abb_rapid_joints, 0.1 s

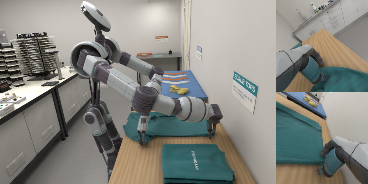R joints 73 34 -84 56 112 -48 -64, 808 -201 21, 1 1 -100, 37 93 2, 43, tips 21 25 153, 30 88 155, 6 89 155. L joints 71 8 -106 105 46 -43 19, 341 -297 23, 0 -1 -100, 0 100 -1, 33, tips 22 -31 153, 30 -84 155, 5 -86 154. Torso joints 559. Base. Camera 482 -1335 763, -13 93 -35, 99 12 -7
T_ROB_R: MoveAbsJ [73.0,34.0,-83.5,55.9,112.0,-48.2,-63.9], vmax, fine, tool0;
T_ROB_R: g_MoveTo 43.2;
T_ROB_R: Set_thumb [21.5,25.0,153.3];
T_ROB_R: Set_index [29.9,88.2,154.8];
T_ROB_R: Set_middle [5.9,89.0,154.6];
T_ROB_L: MoveAbsJ [71.4,8.4,-105.7,104.7,46.4,-43.5,19.1], vmax, fine, tool0;
T_ROB_L: g_MoveTo 33.5;
T_ROB_L: Set_thumb [21.6,-31.0,153.0];
T_ROB_L: Set_index [29.7,-84.2,154.8];
T_ROB_L: Set_middle [5.4,-85.6,154.2];
Set_torso [558.9];
Set_base [0.0,0.0,0.0];

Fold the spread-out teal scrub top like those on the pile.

T_ROB_R: MoveAbsJ [72.7,33.7,-83.3,55.5,112.1,-48.0,-64.4], vmax, fine, tool0;
T_ROB_R: g_MoveTo 34.5;
T_ROB_R: Set_thumb [21.4,30.0,153.4];
T_ROB_R: Set_index [29.9,82.2,154.8];
T_ROB_R: Set_middle [5.9,84.1,154.5];
T_ROB_L: MoveAbsJ [71.6,8.5,-105.6,104.7,46.5,-43.5,19.0], vmax, fine, tool0;
T_ROB_L: g_MoveTo 26.3;
T_ROB_L: Set_thumb [21.6,-34.9,153.0];
T_ROB_L: Set_index [29.7,-78.2,154.8];
T_ROB_L: Set_middle [5.4,-81.7,154.2];
Set_base [-0.1,0.0,0.0];
